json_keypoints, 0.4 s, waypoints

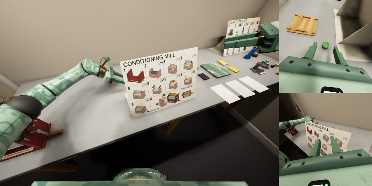R 529 -316 347, 45 81 -38, 87 -49 0, 32. L 646 112 74, 22 -79 -58, -96 -26 -1, 54. Base. Head 0 50. Camera 178 0 485, 64 0 -77, 0 -100 0
{"right": {"points": [474.1, -412.7, 392.7, 505.9, -303.3, 347.1, 551.2, -328.9, 346.9]}, "left": {"points": [619.4, 206.5, 142.9, 609.9, 102.1, 73.6, 681.5, 121.7, 74.0]}, "base": [0.0, 0.0, 0.000], "head": [0.001, 0.872]}

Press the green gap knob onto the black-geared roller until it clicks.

{"left": {"points": [622.1, 198.6, 136.4, 610.7, 94.4, 67.2, 682.6, 112.8, 67.5]}, "base": [-0.1, -0.1, -0.001], "head": [0.001, 0.871]}
